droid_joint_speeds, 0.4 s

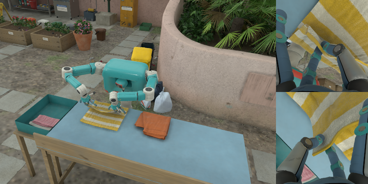R joints 83 65 -75 106 112 -93 61, 414 -253 921, -35 2 -93, 93 -4 -36, 0, tips 0 -3 124, 83 0 119, 0 9 126, -76 0 122. L joints 92 28 -76 83 111 -93 -110, 433 33 920, -36 0 -93, 93 -5 -36, 0, tips 0 6 125, 75 0 122, 0 -4 126, -75 0 122. Torso joints 394. Base. Camera 1855 524 2095, -82 -18 -54, -24 97 5

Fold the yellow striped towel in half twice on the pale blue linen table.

[-0.08, -0.24, -0.07, -0.46, -0.12, -0.01, -0.24, 1.00, 0.000, 0.000, 0.000, 0.000, 0.000, 0.000, 0.000, 0.000, 0.000, 0.000, 0.000, 0.000, -0.09, -0.21, -0.06, -0.54, -0.11, -0.04, -0.37, 1.00, 0.000, 0.000, 0.000, 0.000, 0.000, 0.000, 0.000, 0.000, 0.000, 0.000, 0.000, 0.000, 0.000, 0.000, 0.000, 0.000]
